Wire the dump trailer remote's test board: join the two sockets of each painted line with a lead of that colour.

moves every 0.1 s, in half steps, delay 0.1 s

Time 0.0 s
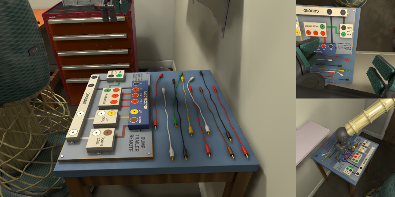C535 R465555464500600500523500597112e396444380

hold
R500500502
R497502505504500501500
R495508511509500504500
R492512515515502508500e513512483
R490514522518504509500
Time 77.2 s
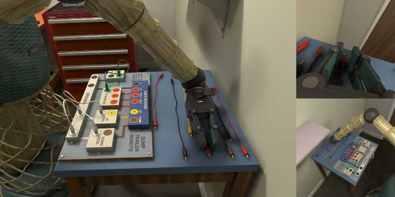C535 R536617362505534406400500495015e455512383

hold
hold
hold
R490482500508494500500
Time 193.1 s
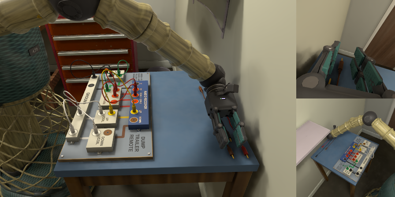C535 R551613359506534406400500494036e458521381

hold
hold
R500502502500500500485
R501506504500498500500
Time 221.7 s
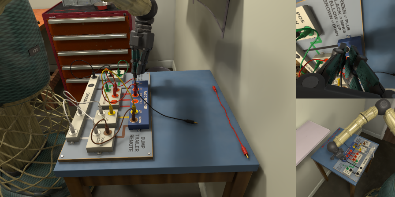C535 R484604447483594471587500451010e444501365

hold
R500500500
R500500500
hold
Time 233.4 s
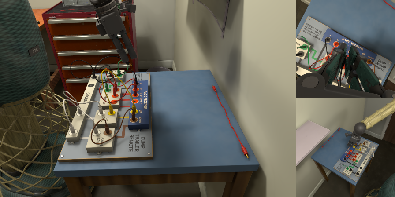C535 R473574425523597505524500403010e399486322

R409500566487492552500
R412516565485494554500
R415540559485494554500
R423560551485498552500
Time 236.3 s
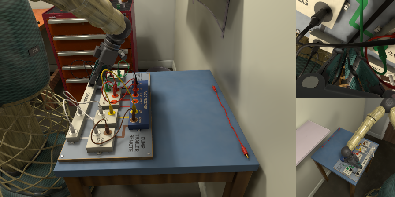C535 R441610443451586486527500404010e437502351

R500524502
R500500500500500498500
R500500500
hold
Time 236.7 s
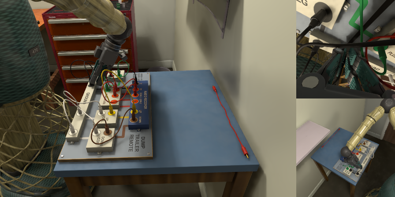C535 R441610443451586486527500404010e437501352

hold
hold
hold
R500500502500502498510
hold
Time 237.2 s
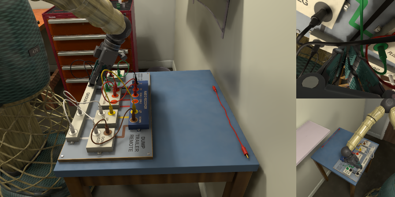C535 R441610443451586486527500404012e437501351

hold
R500500500
R506488500500500498500
R514468501
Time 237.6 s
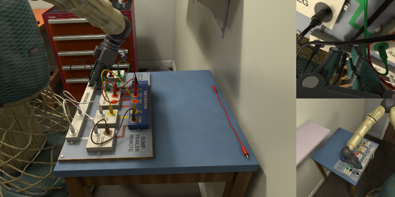C535 R442610443452587487526500404020e437501351

R520440501504504493500
R524412494506508483500
R528394480506510475500
R530390470506514468500
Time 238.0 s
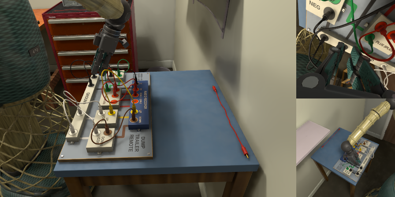C535 R447592441462592492522500402020e426490345

R542400457505520462500e400442436
R553416443506526458500e398456431
R564440432505530456516e406470438
R576464426500532457500e422480450
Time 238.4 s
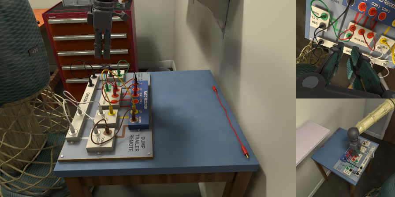C535 R458574429491600500503501400022e404480331

R585484424498534458500e441488465
R592500422496534460500e458490479
R592510422493536463500e475490492
R593518424490536465500e493492504
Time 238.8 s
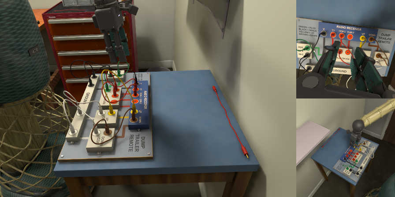C535 R477573412519598496477501403036e394478325

R592524428488536466500e509490515
R594528431485538468500e524490527
R594532431484538471500
R593534432482538473500
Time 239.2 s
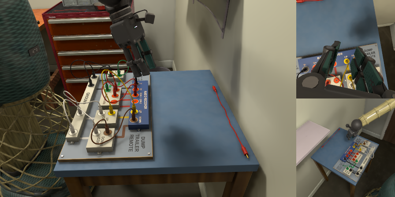C535 R496578397538590479452500413036e398477330

R595534435482540473500
R594536439480540474500
R595538439477540478500
R595540441476542480500
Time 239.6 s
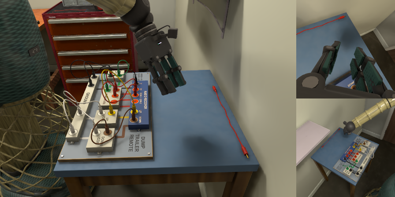C535 R517585382543579455428500431036e413478342

R596542444476542480500
R596544446474542481500
R595546449471542485500
R592548453470542486500
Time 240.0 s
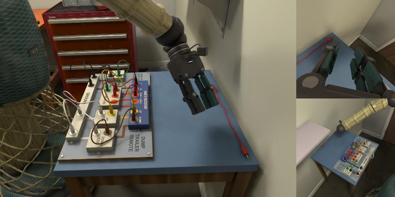C535 R537594369533563430410500457036e434488359

R589552458470542488500
R586558462469542490500
R575560471470538495500
R555556485472532495500
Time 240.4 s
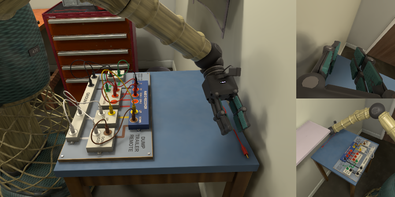C535 R555605360511545411401499487036e454513378

R534544494478522497500
R518534502486512499500
R507522504492506500500
hold
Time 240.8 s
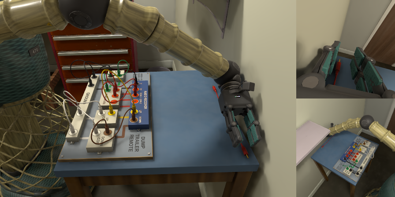C535 R561612359500535406400500499036e461529388

hold
hold
hold
hold
R500500502500500500485
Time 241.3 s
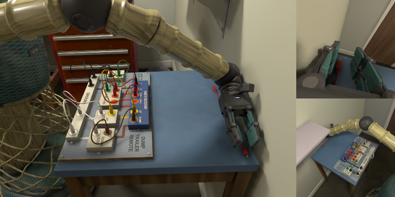C535 R561613359501534406400500499036e461530388

R501504504
R505506505
R507508506
R507506506500498500500
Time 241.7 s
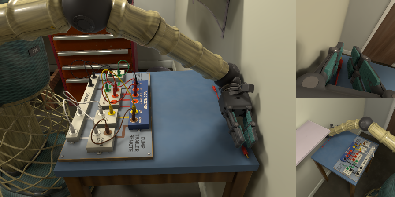C535 R561614360501534406400500499021e461531389

R505508505
R501508504
R500510502
R500510500
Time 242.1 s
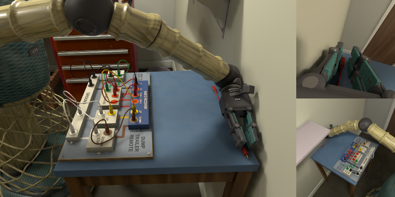C535 R562616361501534406400500498021e462533390

R500510500
R500512500
R500512500
R500500500
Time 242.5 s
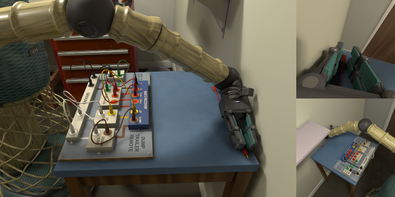C535 R562618361501534406400500498021e462534390

hold
hold
hold
hold
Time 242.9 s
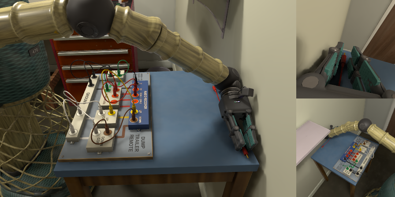C535 R562618360502534406400500498021e462534390

hold
R500500502500500500490
R500500502500500500490
R500500500500500500484
hold
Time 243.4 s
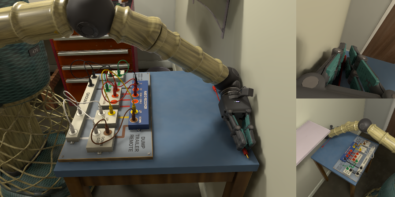C535 R562618361502534406400500498011e462534390

hold
hold
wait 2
R490484498506494500500
R478468497515488499500
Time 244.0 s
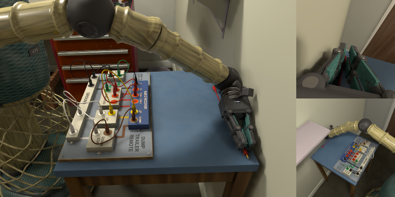C535 R562618361502535406400500498010e461531388

R456450502526482502500
R439446514538476505500
R423444526543472509500
R415448536545470511500
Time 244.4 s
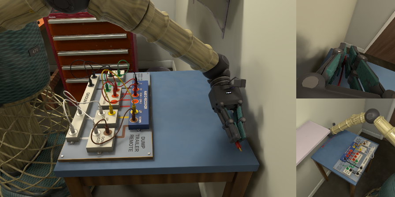C535 R552607362516553417402500482010e448505369

R412456546544470513500
R411460552545472517500
R412462556544472521500
R411462558544474523500
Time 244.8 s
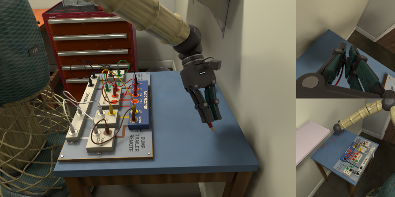C535 R533598373525578443408500460010e428491347

R412464563543476525500
R415466568543476527500
R416468572542478529500
R416470572540480531500
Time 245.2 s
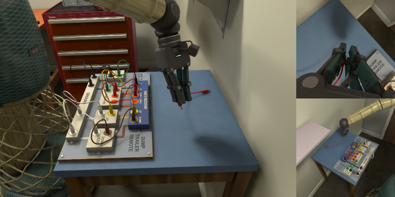C535 R514590387518595474418500443010e415490332

R416476574539480532500
R416488572541480535500
R422520563540480537500
R432550551538480538500
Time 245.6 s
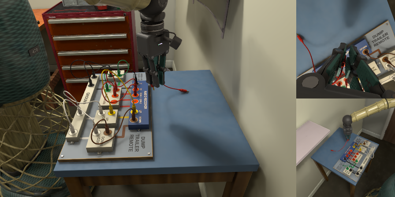C535 R496586403497600504427500432010e411498323

R453568530529484532500e523580473
R473570510519488521500e521572481
R485556501511492513500
R494536499506496508500
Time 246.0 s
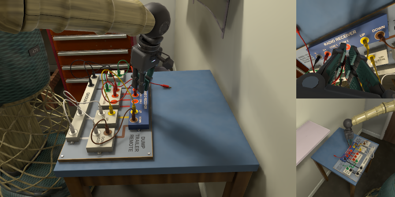C535 R487600408476595521435500424010e415512318

R498516500
hold
hold
hold
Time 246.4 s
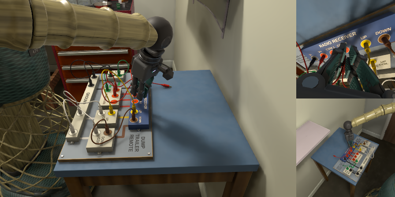C535 R486603408474594522436500423010e415514318

hold
hold
hold
hold
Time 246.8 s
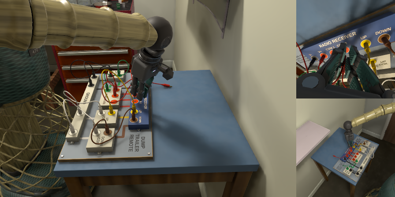C535 R486603408474594522436500423010e415514318

hold
hold
hold
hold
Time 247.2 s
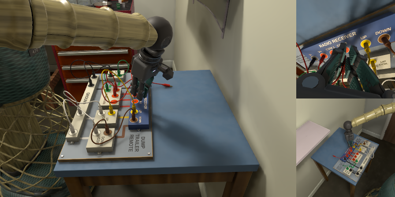C535 R486603408474594522436500423010e415514318

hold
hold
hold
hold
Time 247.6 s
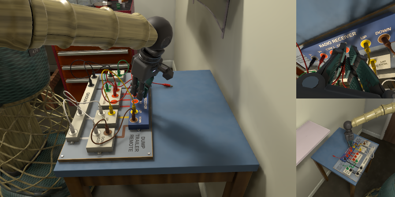C535 R486603408474594522436500423010e415514318

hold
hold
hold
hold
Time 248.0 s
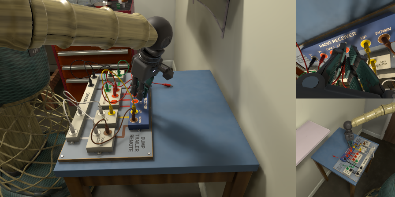C535 R486603408474594522436500423010e415514318

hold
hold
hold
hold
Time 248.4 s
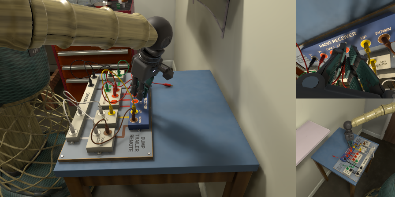C535 R486603408474594522436500423010e415514318

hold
R500502500
R500506502
R500510502
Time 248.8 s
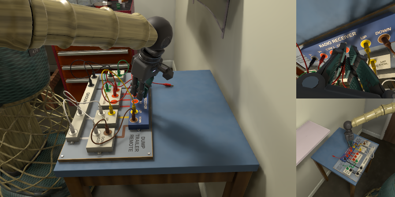C535 R486603408474594522436500423010e415514318

R500510502
R500510500
R500510500
R500512500
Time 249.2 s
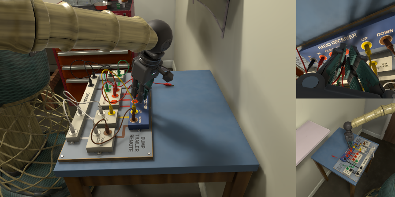C535 R486606408474594522436500423010e416515318

R500512502
R500512500
R500512500
R500512500
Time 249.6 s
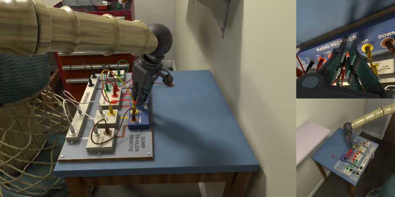C535 R486608408474594522436500423010e417516318

R500514500
R500516500
R500516500
R500520500
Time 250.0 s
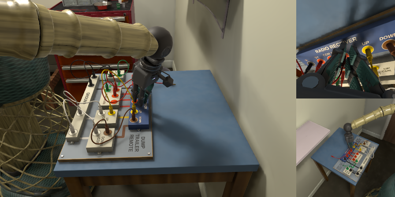C535 R486609408473594523436500423010e417517318

R500526500
R502502500500500500500
R500502500498500500500
hold
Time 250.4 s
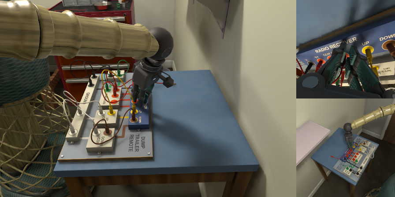C535 R486609408472593523436500423010e417517318

hold
hold
hold
hold
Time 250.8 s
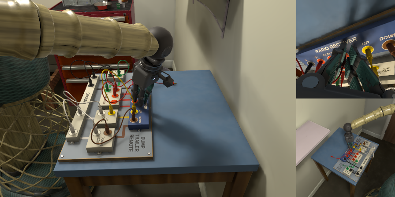C535 R486609408473594523436500423010e417516318

hold
hold
hold
hold
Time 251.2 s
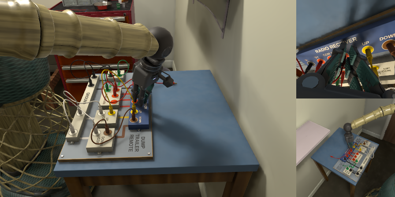C535 R486609408473594523436500423010e417516318

hold
hold
hold
hold
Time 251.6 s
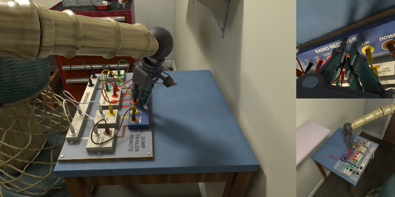C535 R486609408473594523436500423010e417516318

hold
hold
hold
hold
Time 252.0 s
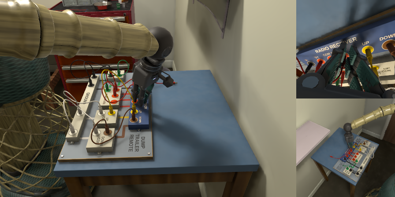C535 R486609408473594523436500423010e417516318

hold
R500502500499500498510
hold
hold
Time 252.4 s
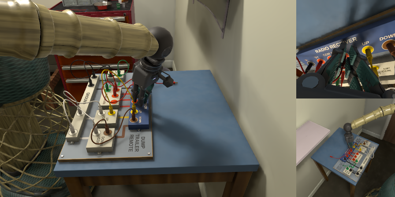C535 R486610408474594522436500423018e417516318

hold
R500498502
R504482499498498500500
R509462498497496497500
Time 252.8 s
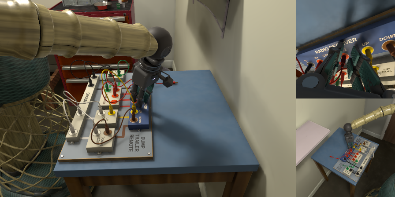C535 R486609408474594522436500423020e417515319

R516436502494490490500
R520414509489484485500
R520406519483476475500
R520410528479468468500
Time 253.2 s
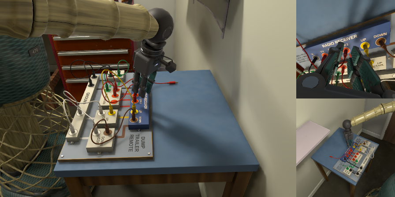C535 R490594408480597514444501417020e415504323

R520424528481464462500
R521442524482464458516e484452517
R522468518484464457500
R523492514486462455500
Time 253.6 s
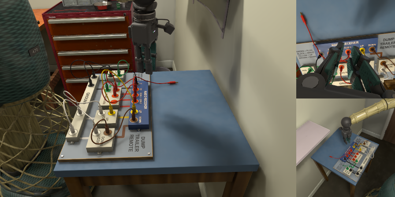C535 R494580414508600498468500405026e412493327

R530510512490462456500
R537520509496460458500
R540524512498462465500
R537520515501468471500
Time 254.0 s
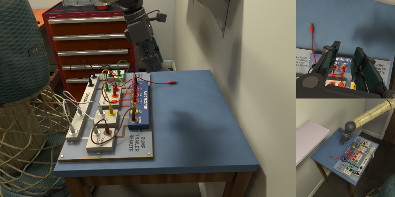C535 R502582416539592499497500400036e410494324

R529512515501476480500
R520508511501484488500
R511506505501492494500
hold
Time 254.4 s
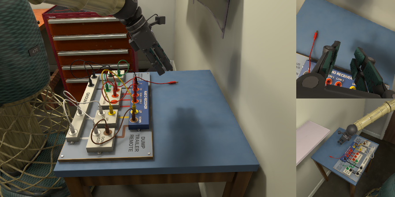C535 R507584419550586506513499401036e411497323

hold
hold
R503516511501502494500
R508532525503502488500
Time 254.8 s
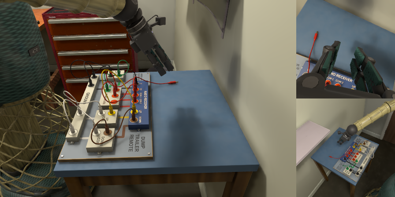C535 R508584419551586506513500401036e411498323

R517542548503500480500e541530518
R526544570502498474500e558540531
R534536589503496472500
R537528600505494470500
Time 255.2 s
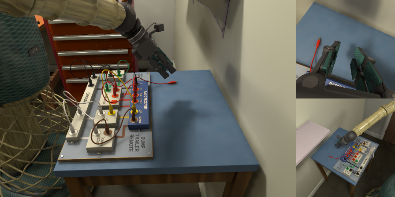C535 R512593431564577508513500401036e423505330

R532540596505494472500
R522558584503494478500
R511566563504496484500
R501564539503496488500
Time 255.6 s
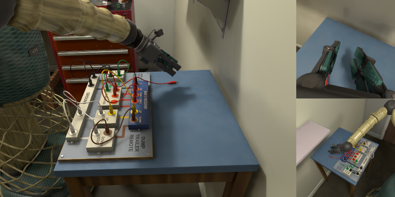C535 R519603450576564513517500401036e438518340

R495550519502498492500
R495534511
R497516505
hold
